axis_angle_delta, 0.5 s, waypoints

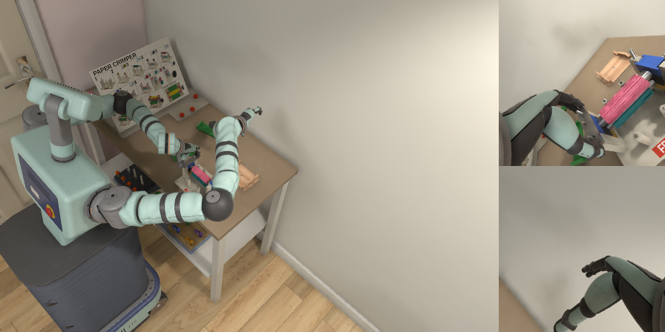R 647 -240 313, 47 7 -88, 87 13 48, 81, tips 13 -10 103, 18 89 104, 3 90 105. L 469 -99 113, 1 6 -100, -100 -2 -1, 67, tips 13 -2 105, 20 -81 105, 5 -82 105. Base. Camera -174 -891 1363, 50 38 -78, 69 -72 9

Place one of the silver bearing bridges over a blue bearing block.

right position: 0.0 0.0 0.0; index: 0.0 0.0 0.0
left position: 0.0 0.0 -0.1; gripper: 7.9; thumb: 0.0 0.8 0.0; index: 0.0 -0.6 0.0; middle: 0.0 -0.6 0.0
